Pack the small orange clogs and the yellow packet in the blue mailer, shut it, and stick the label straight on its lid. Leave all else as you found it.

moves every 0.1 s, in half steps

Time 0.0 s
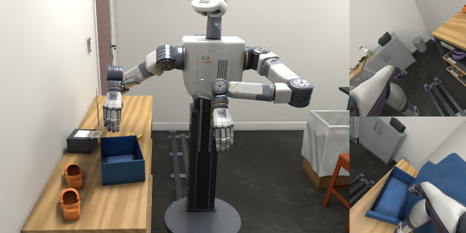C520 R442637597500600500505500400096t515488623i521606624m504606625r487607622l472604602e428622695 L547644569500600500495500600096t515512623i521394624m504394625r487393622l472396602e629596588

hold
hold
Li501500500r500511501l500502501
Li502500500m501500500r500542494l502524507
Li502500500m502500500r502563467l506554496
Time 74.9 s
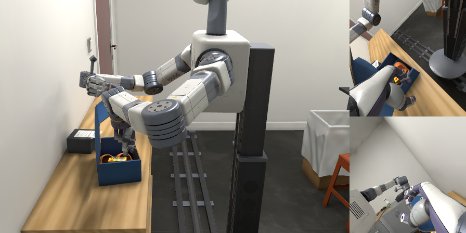C520 R437593589590510457459479411036t515521624i524572626m506572625r490540566l479539560e475609667 L461634528498598481488481403035t515478625i524428625m506428625r490460566l479461560e497574444

R488506480534500481500 L489488491501506506500
R488506480534500481500e479468506 L488488493502506507500
R491506480535498482500 L487488494502508507500
R494506479537498484500 L487488497501508508500
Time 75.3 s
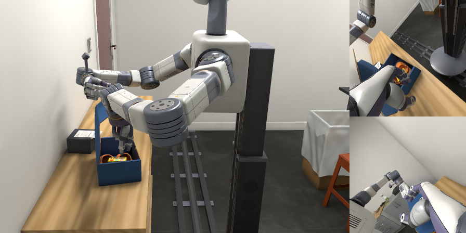C520 R435594585591508460459506409036t515521624i524572626m506572625r490540566l479539560e471603668 L459631527492598482484481403035t515478625i524428625m506428625r490460566l479461560e498573443

R498506480537498487500 L487488497499508507500
R498506480539498491500 L488488498499510507500
R498506483538498495500 L488488498501510508500
R497508485538498498500 L488488498502510507500e498488499
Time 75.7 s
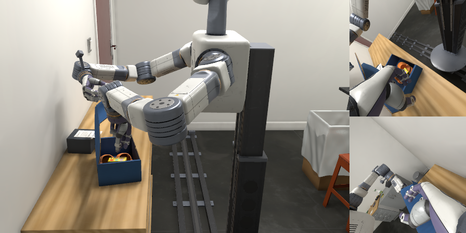C520 R434596582592513463461533414036t515521624i524572626m506572625r490540566l479539560e466597667 L456629526485597483479480404035t515478625i524428625m506428625r490460566l479461560e498572443

R497508487538500501500 L488488498502508507500
R495508491540500502500 L488488498501508506500
R494508495540500505500 L488490498499508507500
R491510498540502505500 L488490498499508507500
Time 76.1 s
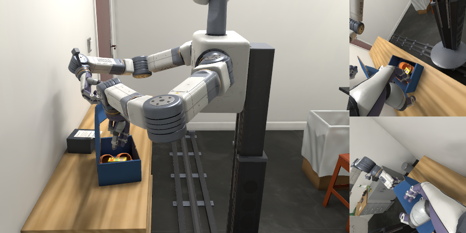C520 R433598580592524469461555426036t515521624i524572626m506572625r490540566l479539560e462589665 L453627526480597484474479406035t515478625i524428625m506428625r490460566l479461560e497570443

R490508500539504506500 L488490498502508507500
R489508504539504509500e484452497 L490488500501508506500
R488508505538506511500 L491490498501508506500
R485508508538506511500 L491490498499506507500
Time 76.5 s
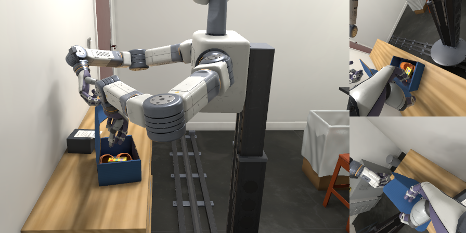C520 R431600581589537473455570445036t515521624i524572626m506572625r490540566l479539560e459581664 L451624526475596486470479407035t515478625i524428625m506428625r490460566l479461560e497569443

R483508512537506512500 L491490498501506506500
R480504512537508512500 L490490500501508506500
R479504516537510515500 L490490500501508506500
R478504518537510515500 L490490500499506507500
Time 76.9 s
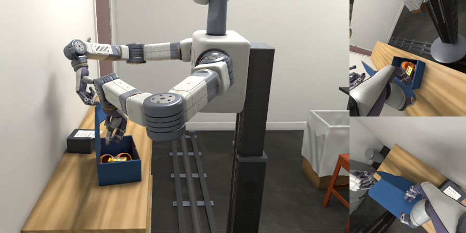C520 R426602584584551479445577467036t515521624i524572626m506572625r490540566l479539560e456573663 L449622526470595488467478408035t515478625i524428625m506428625r490460566l479461560e497569443

R478504521534510515500 L491490498499506507500
R477504522534510515500 L491492498501508506500
R475506526534512518500 L490492497501508506500
R476508529534512518500 L488492498501506506500
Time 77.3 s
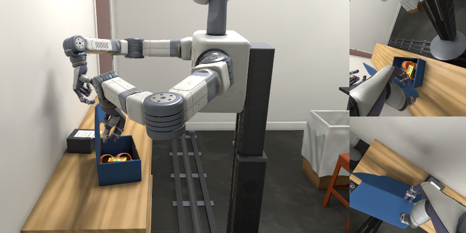C520 R421603589576564487435575491036t515521624i524572626m506572625r490540566l479539560e455566661 L447621525466593489463476410035t515478625i524428625m506428625r490460566l479461560e497569443

R478516533534512515500 L488492498499506507500
R478522536534512515500 L486492499499508507500
R480530540536510517500e500478500 L484492500501510508500
R484532541536508517500 L485492503501510508500
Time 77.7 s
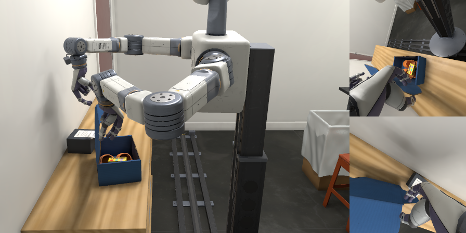C520 R417609597567574498427567514036t515521624i524572626m506572625r490540566l479539560e454562660 L444619525460591492459474412035t515478625i524428625m506428625r490460566l479461560e497568443

R490532541536504517500 L485492506501512508500
R497532539534500515500 L484494507499512507500
R505528528530496514500 L484496513499512507500
R516524516524492512500 L484496516501510506500
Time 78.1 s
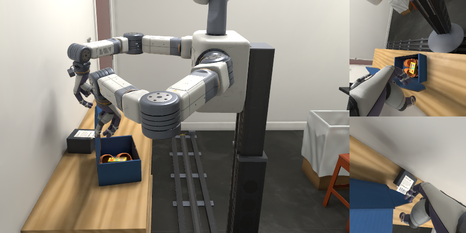C520 R416615605559579515421554527036t515521624i524572626m506572625r490540566l479539560e454560660 L440618527455589495453472416035t515478625i524428625m506428625r490460566l479461560e494568445

R513512506512492507500 L490498512502506504500
hold
R500500500
hold
hold
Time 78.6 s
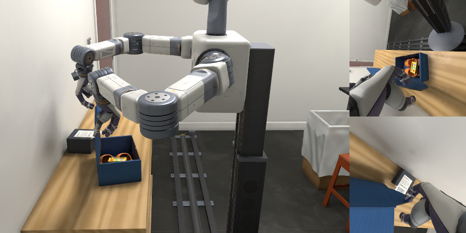C520 R417616605557580519419552527036t515521624i524572626m506572625r490540566l479539560e454560660 L439617528454589496452472417035t515478625i524428625m506428625r490460566l479461560e493569445

hold
R500512503508506506500 L500504503501502498500
R499522504514512517500t500505500i500493500m500495501 L498508506503504497500t500493500i500504500m500505500
R499530504515516526500 L496514505505504494500
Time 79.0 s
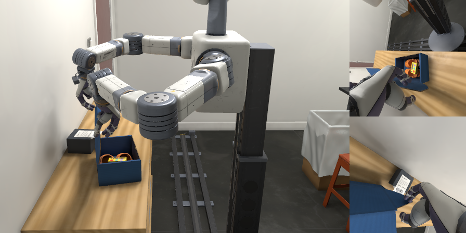C520 R417619606552583521417544534030t515524625i524569626m506570626r490540566l479539560e454560660 L439618529455589498451473417030t515475625i524430625m506431625r490460566l479461560e493569446

R499528504513516531500t500505500m500495500 L495518503506500492500i500504500m500505500
R499526507508514535500t500502499i499497499m500498499 L494522501510496488500i500504500m500503500
R501522508502512538500t500506498i499496498m500497498r500500499l500500499e507502519 L494526501511494486500t500497499i500501500
R502516510498514537500t500508499i499496499m500496499r500500498l500500497e509502523 L494526501513492487500t501490497i500503499m500504498r500499498l500500498
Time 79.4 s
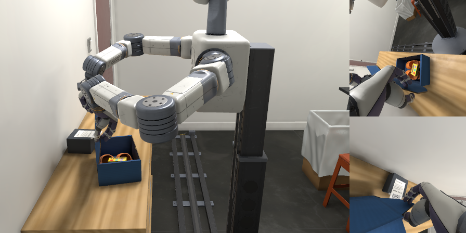C520 R416624607532592521413521544020t515529623i523563624m506566624r490540565l478539559e455562662 L438623530463593504451484414021t515470624i524433625m506435625r490460566l479461560e493571446

R503512505493516536500t500507499i500496500m500496499r500500497e509502523 L495526503513490487500t500501500i500502500m500501500r500499500l501500500
R501510508490522528500t501506499i500497500m500496499r500500497l501500497e509510520 L496520505513490490500r500500501l500500501
R496506507488530521500t501506498i500496499m499495499r500500497l501501498 L496514507511490493500t500501500i500499500r500500501l500500501
R498504509489536514500t501507498i500496499r500500497l501501498 L499508507509484492500t501494498i500502499m500503499r500500498l500500498
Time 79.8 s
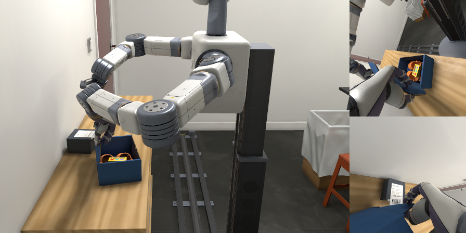C520 R416626608517598510419508558012t515533623i523558624m506562624r490540562l479540556e457563666 L438627531468594509457494410020t515470624i523435625m506435625r490460566l479461560e493575446

R504504508487538510500t501505499i500498500r500500497l500501498 L504506508509476489500t500501500i500500501m501500500r500500499l501500500
R509504508488536505500t502503500i500500501m500498500r500500497l500500498 L505502507508468484500i500500501m500499500r500500501
R509504508489534501500t502502500i500502501m500499500r500501498l500501498e502498504 L505500507508466481500t501503501l500500501e511494493
R511504506490532500500t503501500i500502500m500500501e500486500 L505498504509466479500e512490492
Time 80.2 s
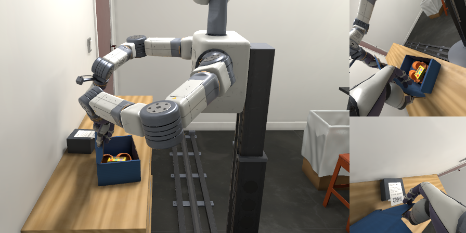C520 R417626609514599498435511575014t514532624i523558625m506562624r490540558l479541553e457565667 L439627532477597509477503403023t513473625i524435626m506435625r490460566l479461560e495575445

R510504503491532498500t503500500i500502500r499502501l500500501e500488503 L506498502511466481500
R512504502491532498500r500501502e498488499 L507500504511464481500t504498500r500501500
R513502500488532498500t502500500i500502501m500500499r500500503l500499502e500486500 L506500505511464481500t505497500
R513502500487532497500l501499502e504490508 L508502506511464481500
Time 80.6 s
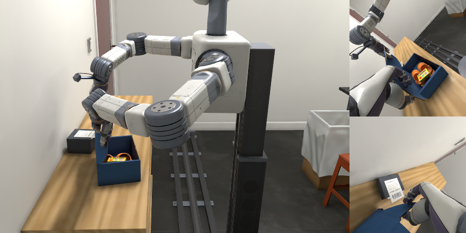C520 R420626609513598488452517586018t514530624i523561625m507565625r490541561l478540555e457562668 L441626533487598512502513401024t514474625i524435626m506435625r490460567l479461560e498574443

R513502500485532496500t502500500m500499499r500499502l501499502 L508502509512464482500t505496499r500500499
R514500501485534496500r500500502l500500502 L510502510516464484500
R514500501485536493500m499498500r500500502 L510502510516464487500
R516500500484536492500l500500501 L510502510517464488500t504495499m500501500
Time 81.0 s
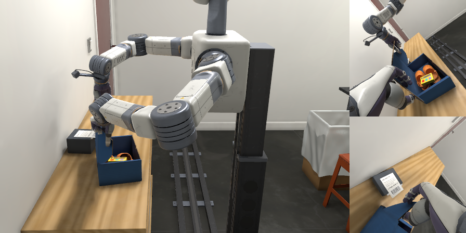C520 R422626608512596475475527593021t514528624i523561626m507566625r490541563l478540557e459563670 L443627535493598520528521406023t515473624i524435626m506434625r490460566l479461560e503573441

R515500497485536490500 L508502512516466487500m500502500
R514500496486536489500t502502500l501500501 L508502512517466486500
R514502496486534489500 L508502512517466486500
R514500496486534489500r500500501 L507502514519468493500t504496500m499503500
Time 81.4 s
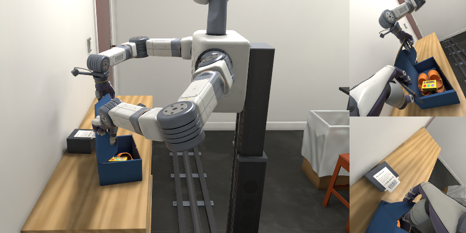C520 R426626607510593464499536593023t513526625i523561626m506566625r490541564l479540558e460566672 L445627538496595531551528419023t515472624i524435626m507433626r490460566l479461560e507573440

R514500496485530487500 L504502517519474503500t504496500m499504499
R514502496479510488500 L504502517518486515500t504496500
R512502495472490493500 L504502514516496521500m499505498
R514502493471476497500 L507502514513500521500
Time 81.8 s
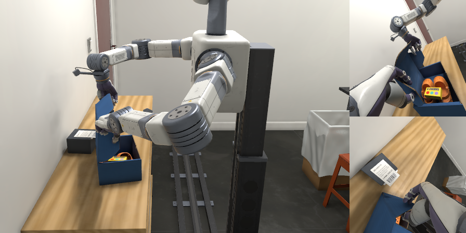C520 R428626605515586450505549587022t515527625i523561626m506566626r490541564l479540558e462569676 L446627542484590541554543427021t517471625i524435626m506434626r490460566l479461560e510575439

R514500493473470501500t501503500 L507500514513500519500t501497499m500505498
R515500492473468504500 L508500512513502519500
R515498489472468505500e523504529 L507498511513502519500
R513498487474470507500i501504500m500498500r500499501l500500501e522512526 L507496514513504519500t500498499e491488498
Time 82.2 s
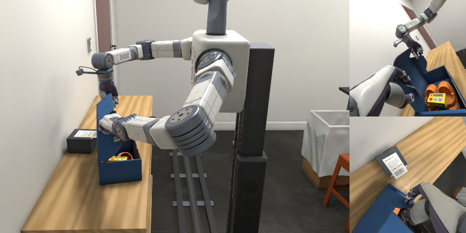C520 R432626603525576440485564575019t515529625i523562626m506566626r490541565l479540558e467571682 L447626544474583549546556431019t517470624i524435626m506438625r490460566l479461560e512576438

R513500485474470510500t500499500e524520525 L504496517513504521500e480484502
R512502482473472511500r500500501 L499496520514506524500t499498500m500498501
R511502481473474511500t500495500i500506499m501504499 L498500524515506526500t499503500i500494500m500491501
R511502486478476511500t500493500i499508500m500507500l500499501 L501502524511508525500t499506500i500493500m500490501
